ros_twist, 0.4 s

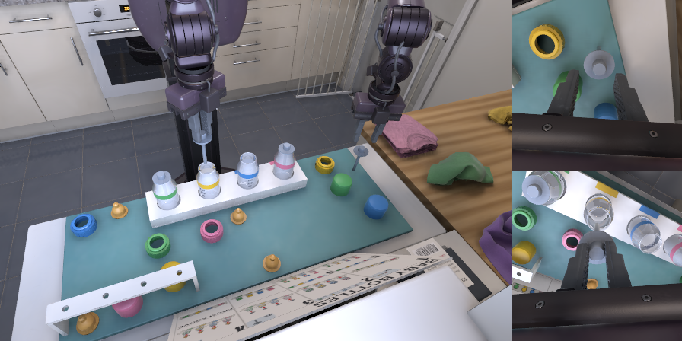R 402 -59 247, 0 0 -100, -50 87 -1, 18. L 432 367 144, 0 0 -100, 39 92 0, 38. Base. Camera 905 -138 670, -63 26 -73, 35 94 3

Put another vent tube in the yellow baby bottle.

right_twist: {linear: {x: -0.008, y: 0.009, z: -0.019}, angular: {x: 0.00, y: 0.00, z: 0.00}}
right_gripper: {position: 0.000}
left_twist: {linear: {x: 0.003, y: 0.011, z: -0.021}, angular: {x: 0.00, y: 0.00, z: 0.00}}
left_gripper: {position: 0.038}
cmd_vel: {linear: {x: 0.000, y: 0.000}, angular: {z: 0.000}}
